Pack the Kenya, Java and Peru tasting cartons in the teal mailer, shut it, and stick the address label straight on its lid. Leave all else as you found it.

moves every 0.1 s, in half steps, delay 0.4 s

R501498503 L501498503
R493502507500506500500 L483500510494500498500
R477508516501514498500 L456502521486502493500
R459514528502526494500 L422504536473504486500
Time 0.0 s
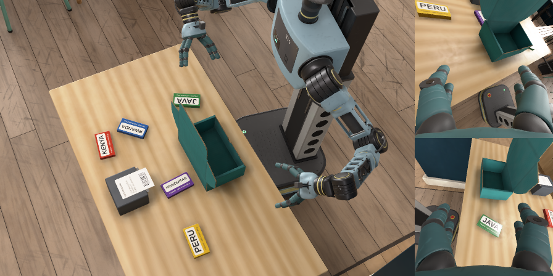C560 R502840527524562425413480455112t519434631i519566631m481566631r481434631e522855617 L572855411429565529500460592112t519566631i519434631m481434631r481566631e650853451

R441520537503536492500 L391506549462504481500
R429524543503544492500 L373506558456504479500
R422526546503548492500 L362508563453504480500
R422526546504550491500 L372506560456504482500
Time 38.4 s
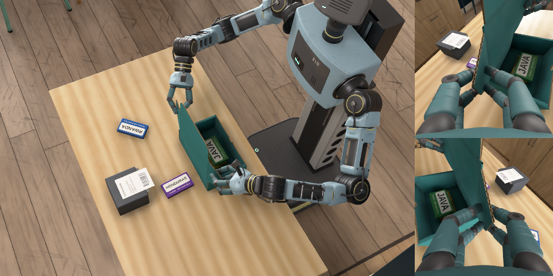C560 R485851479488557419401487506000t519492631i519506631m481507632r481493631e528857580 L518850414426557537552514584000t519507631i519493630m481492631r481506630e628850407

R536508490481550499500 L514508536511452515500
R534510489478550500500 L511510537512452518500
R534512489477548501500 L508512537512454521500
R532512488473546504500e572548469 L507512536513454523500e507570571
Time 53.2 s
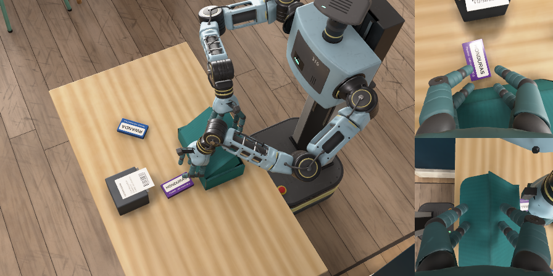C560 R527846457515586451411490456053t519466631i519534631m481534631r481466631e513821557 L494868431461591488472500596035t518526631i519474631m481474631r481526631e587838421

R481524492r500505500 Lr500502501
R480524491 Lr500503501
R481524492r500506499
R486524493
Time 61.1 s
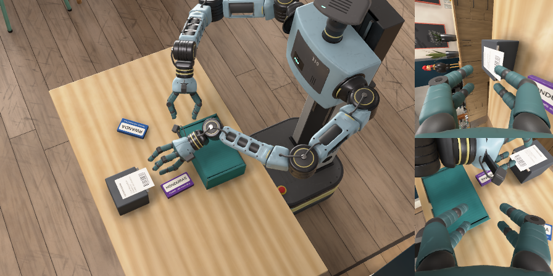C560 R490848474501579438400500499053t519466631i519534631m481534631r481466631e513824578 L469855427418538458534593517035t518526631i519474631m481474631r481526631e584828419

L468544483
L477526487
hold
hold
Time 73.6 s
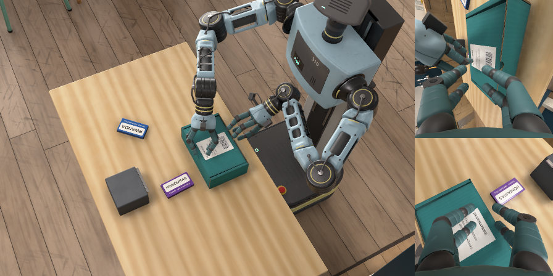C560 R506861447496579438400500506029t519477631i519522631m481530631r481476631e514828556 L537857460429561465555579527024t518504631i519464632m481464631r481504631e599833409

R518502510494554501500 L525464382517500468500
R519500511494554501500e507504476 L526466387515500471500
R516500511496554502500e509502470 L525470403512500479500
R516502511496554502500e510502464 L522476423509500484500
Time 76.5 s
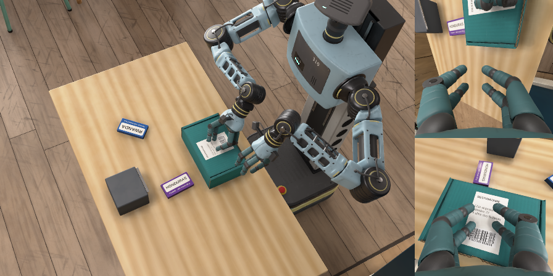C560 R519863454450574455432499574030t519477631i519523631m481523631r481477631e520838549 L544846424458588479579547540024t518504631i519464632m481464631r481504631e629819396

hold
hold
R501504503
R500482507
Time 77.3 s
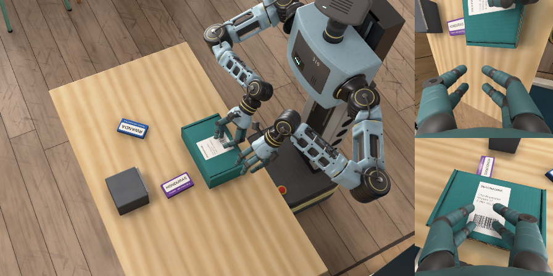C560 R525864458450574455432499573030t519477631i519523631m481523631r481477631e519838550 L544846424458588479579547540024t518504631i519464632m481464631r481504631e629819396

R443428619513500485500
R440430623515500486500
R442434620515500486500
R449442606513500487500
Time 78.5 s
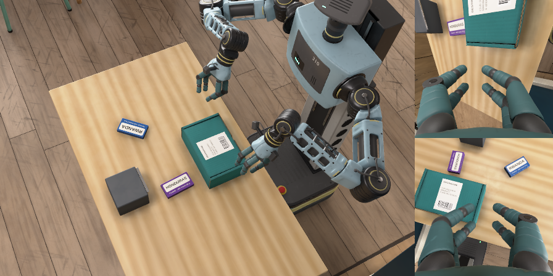C560 R509840491463586465432500573030t519477631i519523631m481523631r481477631e513827576 L544846424458588479579547540024t518504631i519464632m481464631r481504631e630818396

hold
R499500504
hold
hold
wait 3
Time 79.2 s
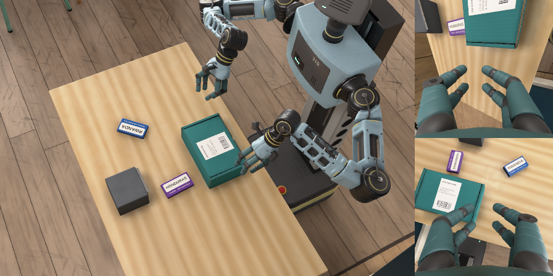C560 R509840492463586466432500573030t519477631i519523631m481523631r481477631e513827576 L544846424458588479579547540024t518504631i519464632m481464631r481504631e629818396

hold
hold
hold
hold
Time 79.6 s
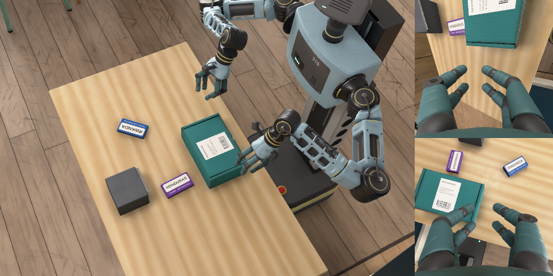C560 R508840492463586466432500573030t519477631i519523631m481523631r481477631e513827577 L544846424458588479579547540024t518504631i519464632m481464631r481504631e629818396

hold
hold
hold
hold
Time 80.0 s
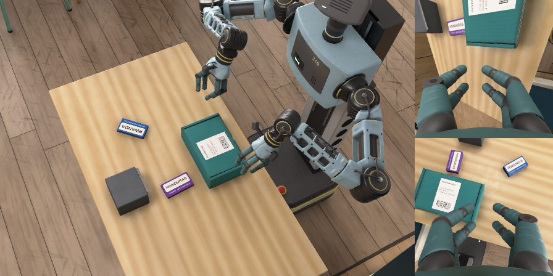C560 R508840492463586466432500573030t519477631i519523631m481523631r481477631e513827577 L544846424458588479579547540024t518504631i519464632m481464631r481504631e629818396

done
